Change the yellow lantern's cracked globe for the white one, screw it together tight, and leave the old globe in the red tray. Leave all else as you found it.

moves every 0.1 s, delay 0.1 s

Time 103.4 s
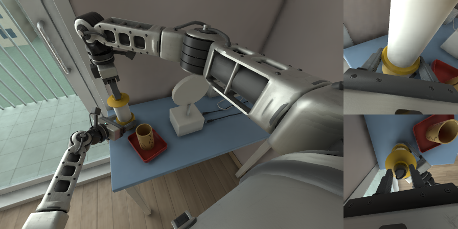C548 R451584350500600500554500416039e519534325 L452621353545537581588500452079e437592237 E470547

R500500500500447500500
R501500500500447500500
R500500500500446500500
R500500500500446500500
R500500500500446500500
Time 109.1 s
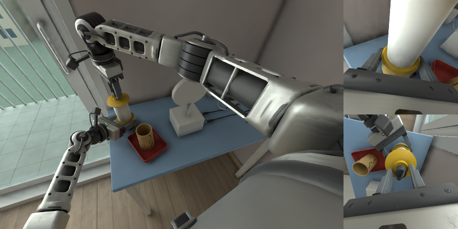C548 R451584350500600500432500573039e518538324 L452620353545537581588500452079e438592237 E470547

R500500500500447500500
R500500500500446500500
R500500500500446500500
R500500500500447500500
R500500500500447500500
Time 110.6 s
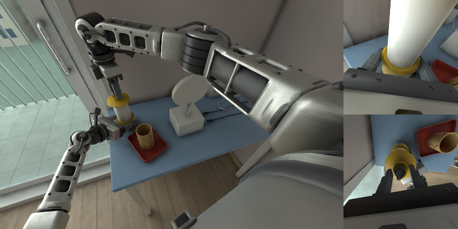C548 R451584350500600500570500429039e519534325 L452620353545537581588500452079e438592237 E470547

R500500501500446500500
R500500500500446500500
R499500499500447500500
R500500500500447500500
R500500500500446500500
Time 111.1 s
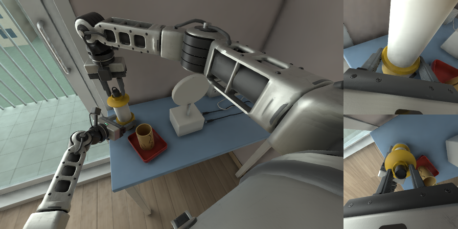C548 R451584350500600500597500523039e519533325 L452620353545537581588500452079e438592237 E470547

R500500500500446500500
R500500500500450500500
R500499500500470500500
R500499500500490500500
hold
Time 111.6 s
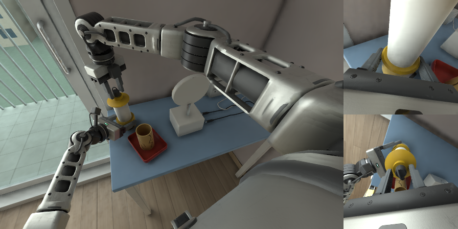C548 R451584350500600500552500585039e519532325 L452620353545537581588500452079e438592237 E470547

R500500500500500500461
hold
hold
hold
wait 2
R500500500500523500500
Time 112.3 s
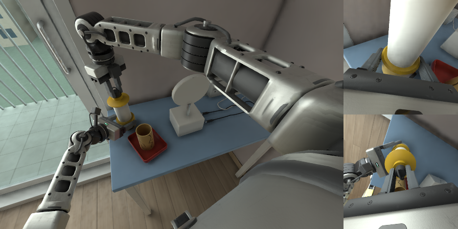C548 R451584350500600500552500585025e519532325 L452620353545537581588500452079e438592237 E470547

R500501500500546500500
R500501500500553500500
R500501500500553500500
R500501500500553500500e498505500
R500501500500554500500
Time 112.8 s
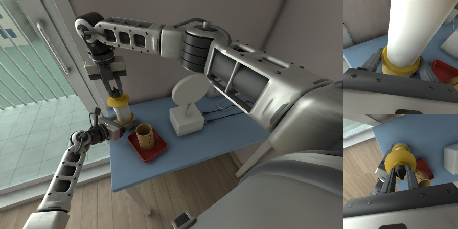C548 R451584350500600500598500517025e519532325 L452620353545537581588500452079e438592237 E470547

R500501500500554500500
R500501500500554500500
R500501500500554500500
R501501500500553500500
R501501500500553500500
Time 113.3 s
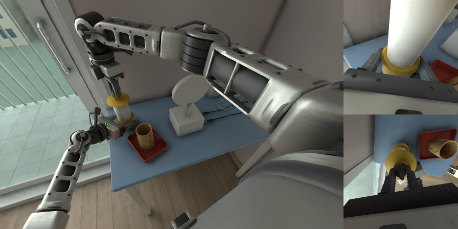C548 R447583348500600500565500424025e514533324 L448620351545537581587500451079e433592236 E470547

R500501500500554500500
R500501500500554500500
R500501500500554500500
R500501500500554500500
R500501500500554500500
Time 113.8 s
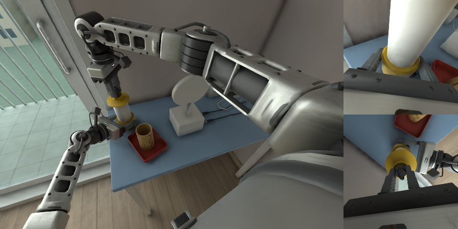C548 R447583348500600500479500402025e514534323 L448620351545537581587500451079e433592235 E470547

R501501500500553500500
R500501500500553500500
R500501500500554500500e498505499
R500501500500554500500
R500501500500554500500
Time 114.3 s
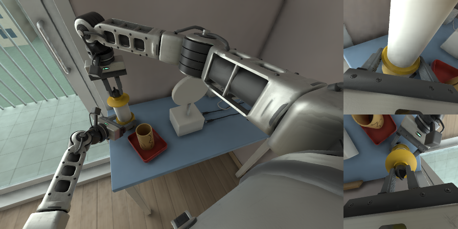C548 R451584350500600500403500477025e518536325 L452620353545537581588500452079e438592237 E470547

R500501500500554500500
R500501500500554500500
R500501500500553500500
R500501500500553500500
R500501500500554500500
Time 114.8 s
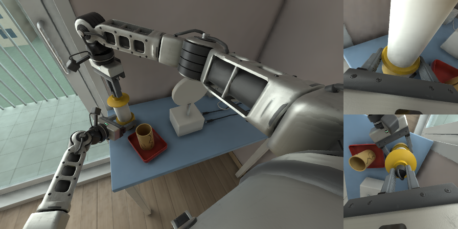C548 R451584350500600500429500571025e518537324 L452620353545537581588500452079e438592237 E470547

R500501500500554500500
R500501500500550500515
R500501500500531500500
hold
hold
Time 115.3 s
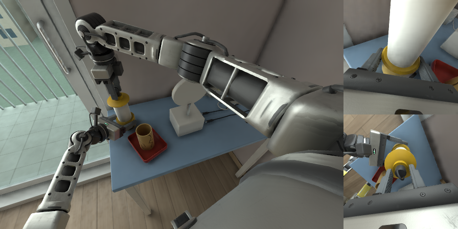C548 R451584350500600500501500600040e518539324 L452620353545537581588500452079e438592237 E470547

R500499500500496500500
R500499500500478500500
R500500500500457500500
R500500500500448500500
R500499500500447500500
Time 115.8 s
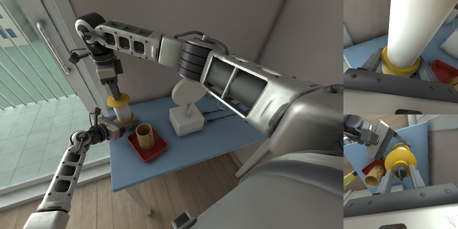C548 R451584350500600500458500591040e518538324 L452620353545537581588500452079e438592237 E470547

R500499500500447500500
R500500500500446500500
R500501500500446501500
R500500500500447501500e501501501
R500500500500447500500
